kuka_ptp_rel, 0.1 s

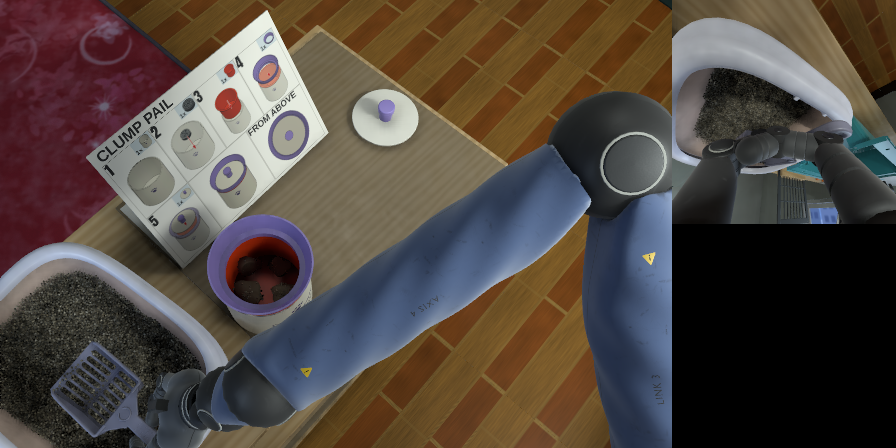R joints 129 22 -120 122 -36 -2 54, 705 115 180, 36 44 -82, -73 68 4, 0, tips 0 -2 164, 15 -27 117, -15 32 178. Torso joints 532. Base. Camera 444 -28 1173, 30 -26 -92, -65 -76 0

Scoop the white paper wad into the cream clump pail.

; hold
